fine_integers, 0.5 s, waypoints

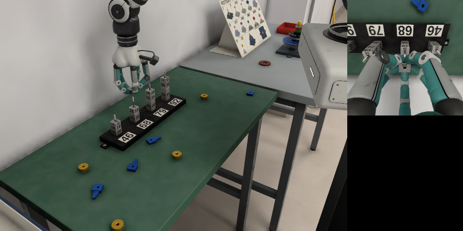R 635 -108 143, 0 0 -100, 97 25 0, 20, tips 0 -15 145, 13 -6 145, 9 15 146, -13 17 147, -18 -6 146. Base. Camera 295 741 599, 20 -83 -53, -97 -22 -2
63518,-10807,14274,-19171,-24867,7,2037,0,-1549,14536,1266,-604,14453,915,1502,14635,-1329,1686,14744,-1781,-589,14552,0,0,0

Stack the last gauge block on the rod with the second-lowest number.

63291,-10779,13486,-18964,-25041,-85,479,-100,-549,14035,566,895,13753,-384,-332,13271,71,-614,13144,119,410,13351,3,5,1
